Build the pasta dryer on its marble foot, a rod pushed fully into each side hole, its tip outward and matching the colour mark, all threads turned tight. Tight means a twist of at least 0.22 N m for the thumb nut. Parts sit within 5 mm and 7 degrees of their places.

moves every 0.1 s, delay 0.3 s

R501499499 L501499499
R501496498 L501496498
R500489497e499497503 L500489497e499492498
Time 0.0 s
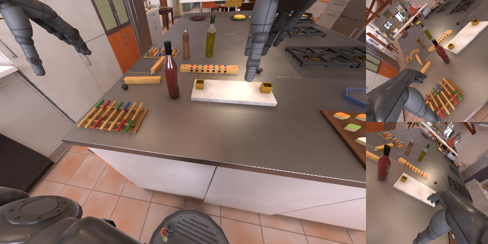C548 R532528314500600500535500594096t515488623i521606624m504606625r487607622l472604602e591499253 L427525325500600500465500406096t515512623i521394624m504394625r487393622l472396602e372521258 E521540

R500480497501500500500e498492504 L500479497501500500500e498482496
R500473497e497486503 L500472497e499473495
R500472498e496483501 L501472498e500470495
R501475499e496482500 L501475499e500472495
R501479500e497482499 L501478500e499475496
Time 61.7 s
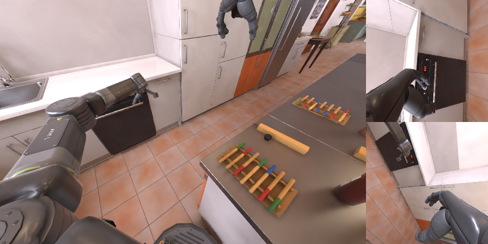C543 R539514361543582539433500574076t515501624i524592626m506592625r490540566l479539559e579504269 L420607419443582503494500400046t515484624i524423625m506423625r490460566l478461560e412560322 E521540

R539542495500521500500t500511500i500489500m500489500
R545549495500524500500t500503500i500496500m500495500e522509494
R546551495500526500500t500503500i500496500m500497500e518509496
R546552495500526500500t500503500e515511499
R546552494500526500500t500499500i500499500e513514502
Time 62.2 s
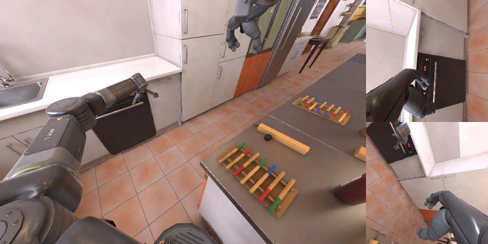C543 R552528360551582527453500588052t515513625i524580626m506579625r490540566l479539559e589508267 L420607419443582503495500400046t515484624i524423625m506423625r490460566l478461560e412560322 E521540

R546552495500526500500t500505499i499497499m500497499r500500499l500500499e511517504
R546552495500526500500t500502500i500499500m501500500r500501500l501500500e508519507
R547552495500526500500m500501500l500500501e507522509
R547551495500526500500i500501500l500500501e506524510
R548552495500526500500e504526512
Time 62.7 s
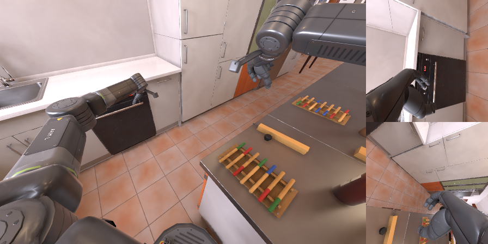C543 R573552357557582505492500600047t515515624i524577625m506577625r490540566l479539559e595513267 L420607419443582503495500400046t515484624i524423625m506423625r490460566l478461560e412560322 E521540

R548553495500526500500e501528514
R547552495500526500500r500499500e499531515
R547551495500526500500e498534514
R548551495500525500500e496536515
R545548495500523499500
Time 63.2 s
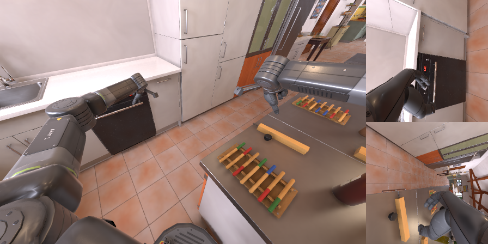C543 R597579355553582479537500593046t515516625i523577625m506578625r490541566l479539560e598525272 L420607419443582503494500400046t515484624i524423625m506423625r490460566l478461560e412560322 E521540

R535537496501518499500
R523523496501512500500
R511511497501506500500
hold
hold
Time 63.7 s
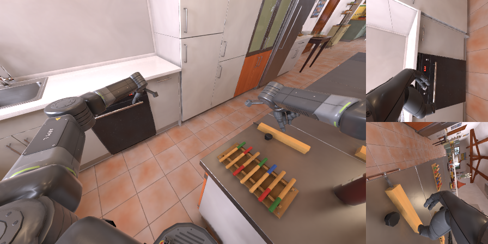C543 R618603352540582459571500570046t515516625i523577625m506578625r490540566l479539560e596542278 L419606419443582503494500400046t515484624i524423625m506423625r490460566l478461560e411560322 E521540

hold
hold
hold
hold
R502499498
R503499498
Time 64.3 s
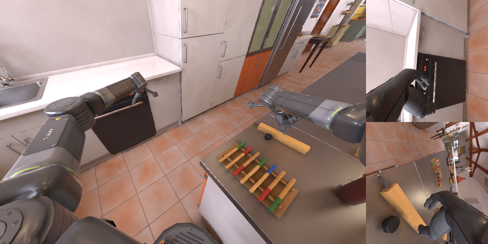C543 R621606351538582457575500566046t515516625i523577625m506578625r490540566l479539560e595545279 L419606419443582503495500400046t515484624i524423625m506423625r490460566l478461560e412560322 E521540

hold
hold
hold
R499512498
R498525497
R498530497499500500500
